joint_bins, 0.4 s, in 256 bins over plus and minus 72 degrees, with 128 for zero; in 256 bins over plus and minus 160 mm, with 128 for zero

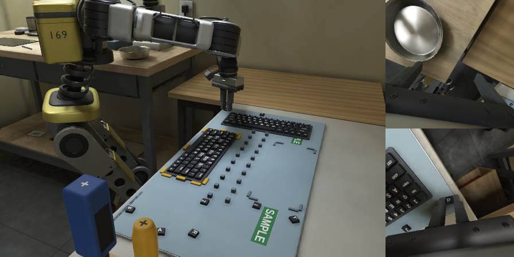R joints 80 21 -102 84 -97 74 38, 464 -68 23, 0 0 -100, -45 89 0, 18. L joints 133 87 -114 135 -75 101 -70, 279 316 236, 0 0 -100, 87 -50 0, 110. Torso joints 372. Base. Camera -3 -1070 452, 29 86 -43, 95 -32 0

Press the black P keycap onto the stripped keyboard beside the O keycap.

128 128 128 128 128 128 129 35 128 128 128 128 128 128 128 255 128 128 128 128
